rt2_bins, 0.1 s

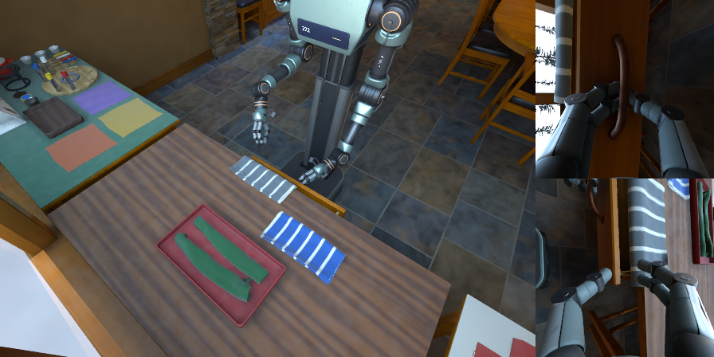R 392 -95 842, 52 44 -73, 81 0 58, 35, tips 0 -27 145, 12 25 146, -12 25 147. L 394 144 690, 85 -37 -38, -40 0 -91, 0, tips 0 9 143, 12 -11 146, -12 -5 144. Base. Camera 1106 500 1724, -49 -38 -78, -62 79 0

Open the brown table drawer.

0 128 128 128 128 128 128 184 128 128 128 128 128 128 128 128 128 122 128 128 128 128 128 255 128 128 128 128 128 128 128 128 128 128 128 128
